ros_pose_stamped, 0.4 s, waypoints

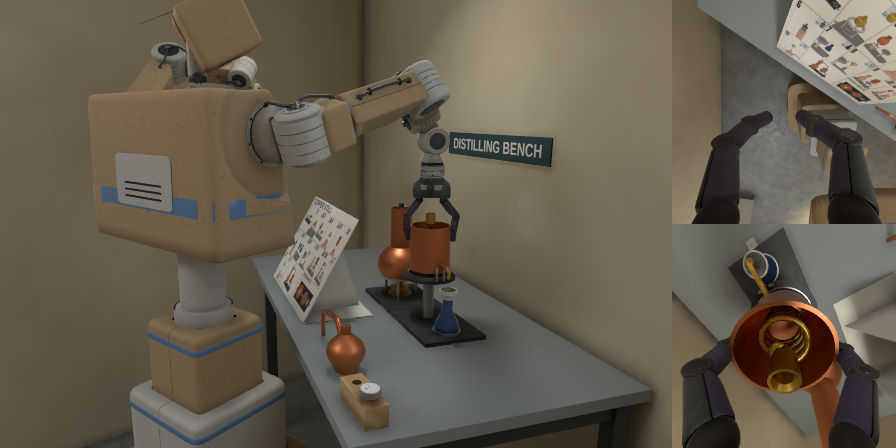R 493 -282 229, 0 -1 -100, -41 91 0, 92, tips 0 -55 146, 0 54 147. L 406 279 351, 0 0 -100, 0 -100 0, 26, tips 0 22 146, 0 -21 147. Base. Camera -644 -902 525, 76 62 -21, 63 -78 -1
right_pose: {position: {x: 0.4932, y: -0.2824, z: 0.2289}, orientation: {x: 0.211, y: -0.977, z: 0.002, w: 0.001}}
right_gripper: {position: 0.0917}
right_thumb: {thumb_x: 0.0000, thumb_y: -0.0545, thumb_z: 0.1461}
right_index: {index_x: 0.0000, index_y: 0.0537, index_z: 0.1468}
left_pose: {position: {x: 0.4060, y: 0.2788, z: 0.3513}, orientation: {x: 1.000, y: 0.002, z: 0.002, w: 0.001}}
left_gripper: {position: 0.0264}
left_thumb: {thumb_x: 0.0000, thumb_y: 0.0220, thumb_z: 0.1458}
left_index: {index_x: 0.0000, index_y: -0.0210, index_z: 0.1467}
base: {forward: 0.0000, left: 0.0000, turn_left: 0.000}

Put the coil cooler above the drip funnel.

right_pose: {position: {x: 0.4929, y: -0.2822, z: 0.2199}, orientation: {x: 0.209, y: -0.978, z: 0.002, w: 0.001}}
right_gripper: {position: 0.0769}
right_thumb: {thumb_x: 0.0000, thumb_y: -0.0285, thumb_z: 0.1444}
right_index: {index_x: 0.0000, index_y: 0.0144, index_z: 0.1418}
left_pose: {position: {x: 0.4059, y: 0.2788, z: 0.3513}, orientation: {x: 1.000, y: 0.002, z: 0.001, w: 0.001}}
left_gripper: {position: 0.0262}
left_index: {index_x: 0.0000, index_y: -0.0203, index_z: 0.1467}
base: {forward: 0.0003, left: 0.0000, turn_left: 0.001}
